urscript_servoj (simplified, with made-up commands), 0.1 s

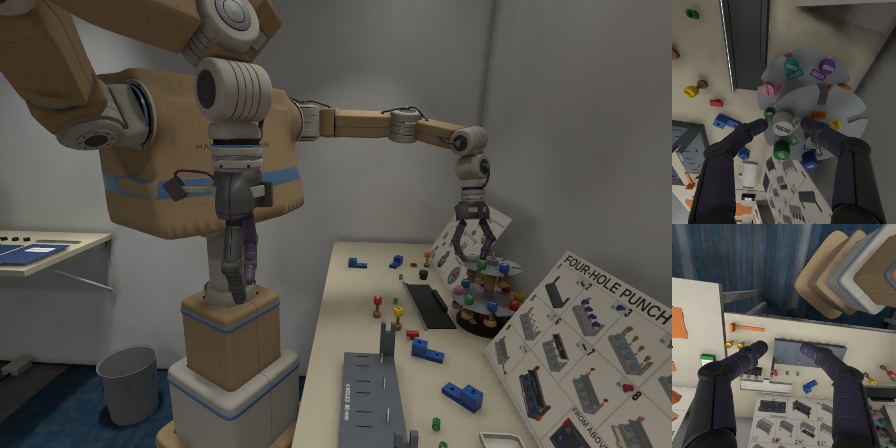R joints 125 35 -116 119 -72 22 45, 347 -253 1097, 0 0 -100, -57 82 0, 38, tips 0 -27 146, 0 27 147. L joints 92 44 -106 62 -66 13 -25, 499 407 972, 15 -15 -98, 71 70 0, 38, tips 0 28 146, 0 -27 146. Torso joints 598. Base. Camera 681 -545 1291, -53 81 -26, 83 55 1
right: servoj([2.1827, 0.6166, -2.0333, 2.0701, -1.2539, 0.3812, 0.7891])
right: rq_move(179)
right: set_thumb([0.000, -0.027, 0.146])
right: set_index([0.000, 0.027, 0.147])
left: servoj([1.6069, 0.7729, -1.8463, 1.0796, -1.1593, 0.2265, -0.4357])
left: rq_move(178)
left: set_thumb([0.000, 0.028, 0.146])
left: set_index([0.000, -0.027, 0.146])
set_torso([0.598])
set_base([0.000, 0.000, 0.0000])

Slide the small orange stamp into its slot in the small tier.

left: servoj([1.6269, 0.7918, -1.8383, 1.1016, -1.1822, 0.2218, -0.4192])
left: rq_move(177)
